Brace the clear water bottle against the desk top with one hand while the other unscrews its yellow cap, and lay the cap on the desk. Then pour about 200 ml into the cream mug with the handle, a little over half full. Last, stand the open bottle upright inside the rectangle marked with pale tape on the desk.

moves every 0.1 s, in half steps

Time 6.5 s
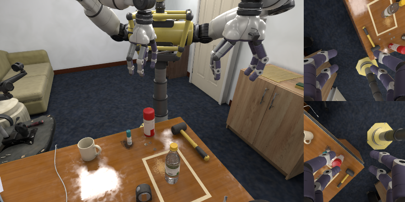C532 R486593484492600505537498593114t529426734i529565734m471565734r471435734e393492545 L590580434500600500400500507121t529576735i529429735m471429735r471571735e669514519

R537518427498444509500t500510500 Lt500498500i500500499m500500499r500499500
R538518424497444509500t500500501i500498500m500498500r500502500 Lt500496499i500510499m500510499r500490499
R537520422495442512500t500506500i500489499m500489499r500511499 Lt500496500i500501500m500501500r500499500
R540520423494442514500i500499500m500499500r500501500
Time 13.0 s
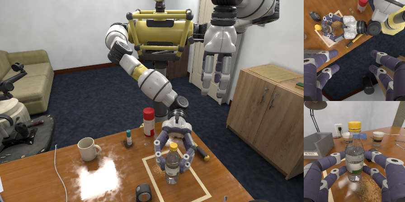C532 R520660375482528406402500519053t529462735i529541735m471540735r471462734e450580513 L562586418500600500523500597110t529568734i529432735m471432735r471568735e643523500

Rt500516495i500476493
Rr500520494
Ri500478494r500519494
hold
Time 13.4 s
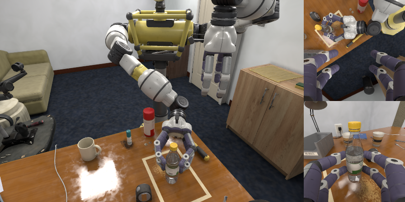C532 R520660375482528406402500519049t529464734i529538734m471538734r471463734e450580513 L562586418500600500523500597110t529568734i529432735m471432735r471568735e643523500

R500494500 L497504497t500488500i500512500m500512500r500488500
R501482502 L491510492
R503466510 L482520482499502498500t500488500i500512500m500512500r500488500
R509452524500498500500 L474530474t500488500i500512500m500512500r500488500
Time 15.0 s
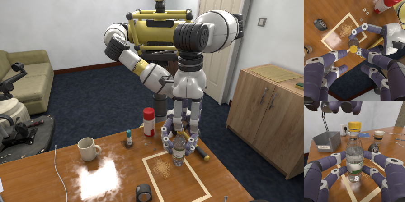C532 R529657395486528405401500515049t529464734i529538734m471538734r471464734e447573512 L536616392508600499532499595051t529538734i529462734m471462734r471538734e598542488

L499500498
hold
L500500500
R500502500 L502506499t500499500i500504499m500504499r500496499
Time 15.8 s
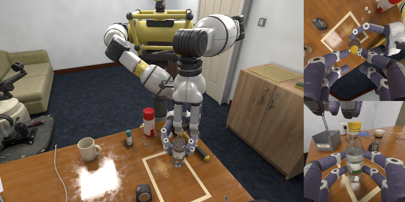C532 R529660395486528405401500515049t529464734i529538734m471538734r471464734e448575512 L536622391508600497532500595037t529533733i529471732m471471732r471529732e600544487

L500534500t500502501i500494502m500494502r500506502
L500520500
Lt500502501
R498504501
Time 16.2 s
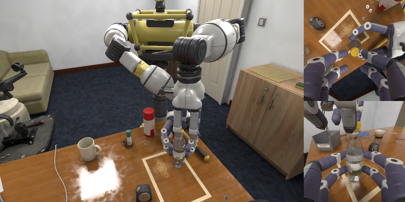C532 R530660396486527405401500514049t529464734i529538734m471538734r471464734e448575512 L536627391508600498532500595044t529535734i529466734m471466734r471534734e601546487

hold
hold
L500502500t500495500i500504500m500504500r500496500
hold
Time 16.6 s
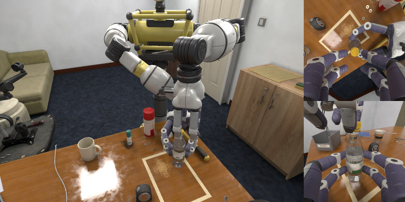C532 R530660396486527405401500514049t529464734i529538734m471538734r471464734e448575512 L536626391508600497532500595043t529534735i529466734m471466734r471534734e601546487

Lt500495500i500504500m500504500r500496500
Lt500495500i500504500m500504500r500496500
Lt500495500i500504500m500504500r500496500
Lt500495500i500504500m500504500r500496500
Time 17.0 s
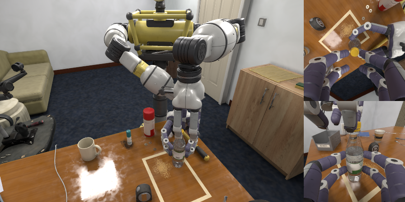C532 R529660396486527405401500514049t530464734i529538734m471538734r471464734e448575512 L536627391508600497532500595031t529527735i529471734m471471734r471529734e601546487

Lt500501500i500504500m500504500r500496500
Li500504500m500504500r500496500
R500504500 Li500499500m500504500r500496500
Lm500504500r500496500
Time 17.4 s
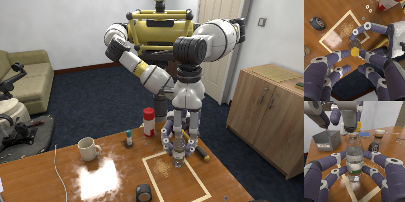C532 R530660396486527405401500514049t530464734i529538734m471538734r471464734e448575512 L536626391508600497532500595029t529528735i529474735m471476734r471524734e601546487

Lm500504500r500496500
Lm500504500r500496500
Lm500504500r500496500
Lm500504500r500496500
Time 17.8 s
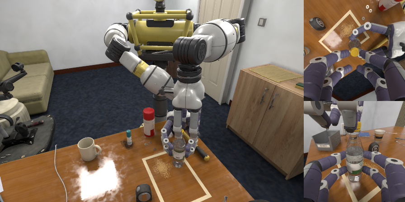C532 R530660396486527405401500514049t530464734i529538734m471538734r471464734e448575512 L536627391508600497532500595031t529528735i529472735m471480734r471520734e601546487

Lm500504500r500496500
Lm500504500r500496500
Lm500504500r500496500
Lm500504500r500496500
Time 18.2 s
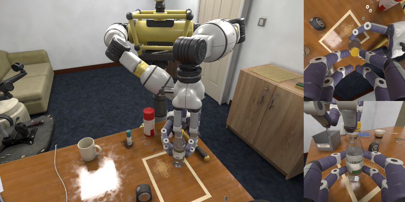C532 R530660396486527405401500514049t530464734i529538734m471538734r471464734e448575512 L536626391508600497532500595031t529528735i529472735m471485734r471515734e601546487

Lm500504500r500496500
Lm500504500r500495500
Lt500496498i500506498m500504498r500496498
Lt500487496i500518494m500516493r500484493
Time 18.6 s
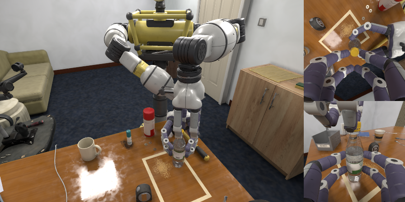C532 R530660396486527405401500514049t530464734i529538734m471538734r471464734e448575512 L536627391508600497532500595028t529527734i529474734m471489734r471511734e601546487

Lt500479492i500529489m500527486r500473486
Lt500478491i500530487m500530484r500471484
Lm500529485r500471485
Li500530487
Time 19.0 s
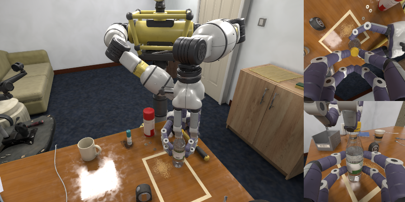C532 R529660395486527405401500514049t530464734i529538734m471538734r471464734e448575512 L536627391508600497532500595024t529525734i529475733m471490733r471509733e601546487

hold
hold
L500498500500494500500
L501498502500486500500
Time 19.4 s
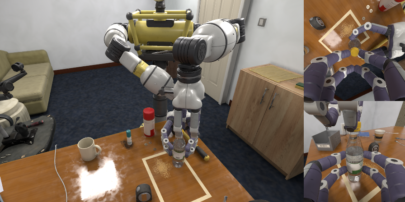C532 R530660395486527405401500514049t530464734i529538734m471538734r471464734e448575512 L536627391508600498529500596024t529525734i529475733m471490733r471509733e601546487

L500500506500474500500
L500500508500464500500
L501500510500454500500e497490503
L500500513500444500500
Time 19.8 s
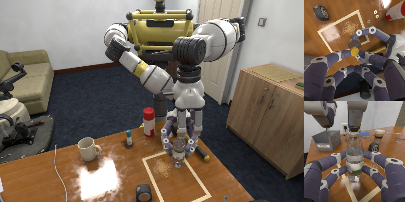C532 R529660395486527405401500514049t530464734i529538734m471538734r471464734e448575512 L536627393509600500501500600024t529525734i529475733m471490733r471509733e601546487

L498498515500436500500
L496500516500428500500
L496500514500424500500
L494498514501424502500
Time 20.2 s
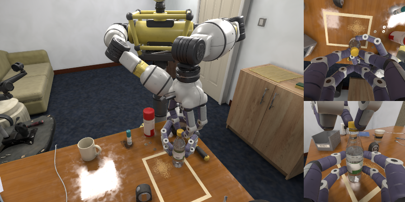C532 R529660395486528405401500514049t530464734i529538734m471538734r471464734e447575512 L535626397508600503451501587024t529525734i529476733m471490733r471509733e601545487

L491500513501426502500
L489500512501424502500
L486498510502424499500
L485500506502422499500
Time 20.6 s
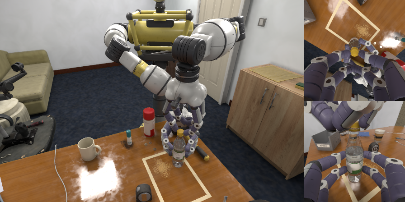C532 R529660395486528405401500514049t530464734i529538734m471538734r471464734e447575512 L532626400504600507412500548024t529525734i529476733m471490733r471509733e601544487

L485500505500426500500e497492503
L486500502498426501500
L485500500501424502500
L485500498501424502500
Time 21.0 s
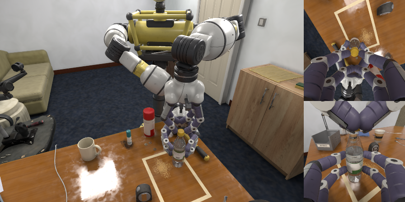C532 R529660395486528405401500514049t530464734i529538734m471538734r471464734e448575512 L529626401500600509400500495024t529525734i529476733m471490733r471509733e600543488

L486500494500424500500
L485500492500424500500
L486500489500424500500
L488500489498424501500
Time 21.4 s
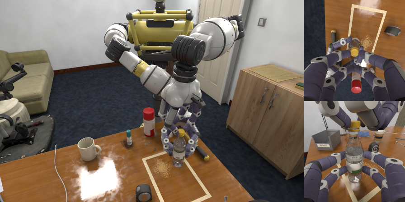C532 R530660395486528405401499514049t529463734i529538734m471538734r471464734e448575512 L525626399496600508417501444024t529525734i529476733m471490733r471509733e599543488

L490500486498424501500e505488503
L492500486498424501500e503484503
L493500483501424502500
L497500482501424502500
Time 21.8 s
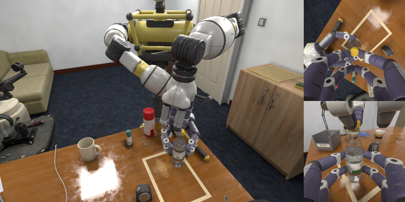C532 R530660396486528405401499514049t529463734i529538734m471538734r471464734e448575512 L522626397492600504460501408024t529525733i529476733m471490733r471509733e599541488

L500500479498424501500
L501500481498426499500
L503500480500426500500
L504500480500426500500
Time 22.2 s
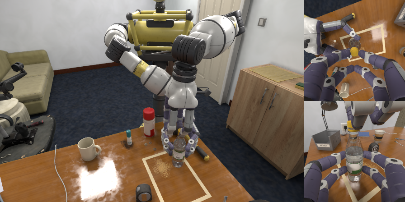C532 R530660396486527405401499514049t529463734i529538734m471538734r471464734e448575512 L522626392492600499513501401024t529525733i529475733m471490733r471509733e598539489

L507500481500424500500
L509500483498424501500
L512500484498426501500e499478504
L514498485499426498500
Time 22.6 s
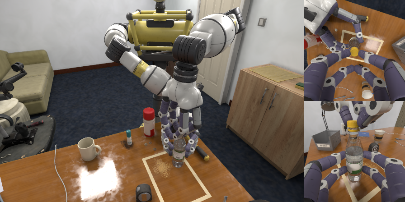C532 R530660396486527405401499514049t529463734i529538734m471538734r471464734e448575512 L524626389493600495564500423023t529524733i529476733m471490733r471509733e597537489

L515500487499424498500
L517500489500424500500
L521498492500424500500
L519500494500426500500
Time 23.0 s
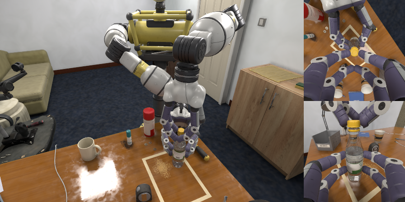C532 R530660396486527405401499514049t529464734i529538734m471538734r471464734e448575512 L527626387497600492595500468024t529525733i529475733m471490733r471509733e596534490

L518500497500426500500e498494501
L518498499500426500500e501502498
L517498501500430500500
L515498502501438498500
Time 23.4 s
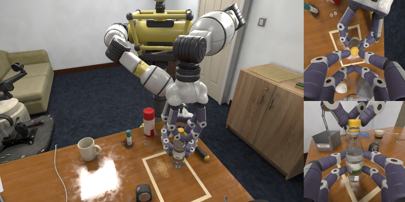C532 R530660395486527405401500514049t529464734i529538734m471538734r471464734e448575512 L531625386501600491598501520024t529525733i529475733m471490733r471509733e596533491

L511496503502452499500
L507496502500468500500
L504498501500484500500
hold
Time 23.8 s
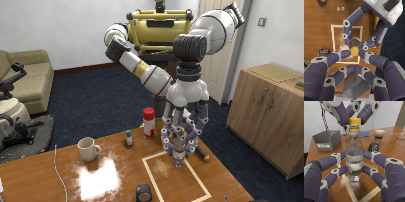C532 R530660396486527405401500514049t529464734i529538734m471538734r471464734e448575512 L532625387503600492592501540024t529525733i529475733m471490733r471509733e595532491

hold
L500502500
hold
hold
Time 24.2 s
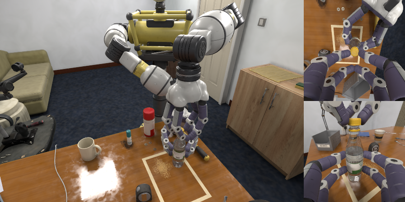C532 R530660396486527405401500514049t529464734i529538734m471538734r471464734e448575512 L532625387503600492592500540024t529525733i529475733m471490733r471509733e595532491

L500488500
L500472500
L500450500
L504442499
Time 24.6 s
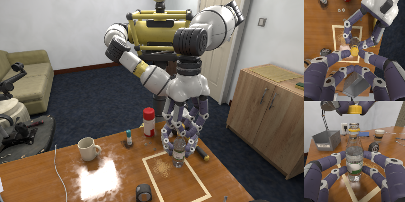C532 R530660396486527405401500514049t529464734i529538734m471538734r471464734e448575512 L532618387503600492592501540024t529525733i529475733m471490733r471509733e595530492

L523460487500506500500
Rt500514496i500478493 L543494477502510499500
L557540468502514499500
L561568467500514500500
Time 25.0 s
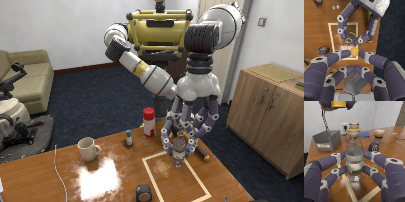C532 R530660396486527405401500514049t529464734i529538734m471538734r471464734e448575512 L541619382502600493595500532024t529525733i529475733m471490733r471509733e596532491

L563582467498514499500
L563582467498514499500
L561582467500514500500
L561580467500514500500
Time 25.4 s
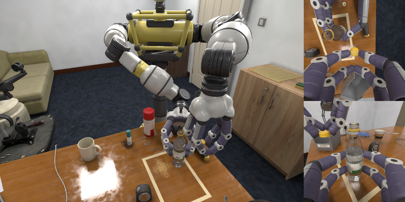C532 R530660396486527405401500514049t529464734i529538734m471538734r471464734e448575512 L554635376502600493598500522024t529525733i529475733m471490733r471509733e603542488

L561580467498514501500e532558488
L559580468498514499500e529558491
L554586471498512499500
L541592477498510499500
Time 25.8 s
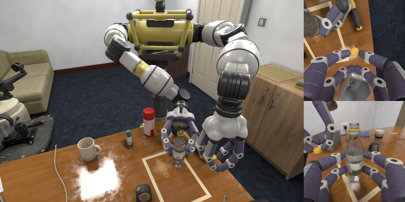C532 R530660396486527405401500514049t529464734i529538734m471538734r471464734e448575512 L565652370500600493599500513024t529525733i529475733m471490733r471509733e606555485

L525594486
L512590490
L501576496498500499500
L498558499
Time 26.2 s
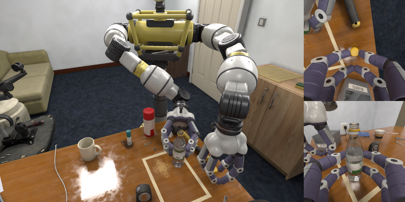C532 R530660396486527405401500514049t529464734i529538734m471538734r471464734e448575512 L568670368501600493599500511024t529525733i529475733m471490733r471509733e605566484

L498540501
L498528499
L498520499
L500516500
